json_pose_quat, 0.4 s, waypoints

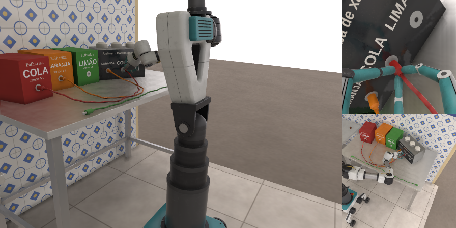R 710 -525 884, 74 -40 -54, -48 26 -84, 10, tips 0 -14 198, 10 5 199, -8 4 199. Base. Camera -330 768 1178, 45 -83 -33, -87 -49 4
{"arm": {"position": [0.710, -0.525, 0.884], "rotation": [0.245, -0.451, 0.754, -0.409], "gripper": 0.010, "thumb": [0.000, -0.014, 0.198], "index": [0.010, 0.005, 0.199], "middle": [-0.008, 0.004, 0.199]}, "base": [0.000, 0.000, 0.000]}

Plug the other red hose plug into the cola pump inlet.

{"arm": {"position": [0.715, -0.528, 0.885], "rotation": [0.245, -0.451, 0.754, -0.410], "gripper": 0.000, "thumb": [0.000, -0.008, 0.196], "index": [-0.004, -0.002, 0.193], "middle": [0.006, -0.003, 0.193]}}
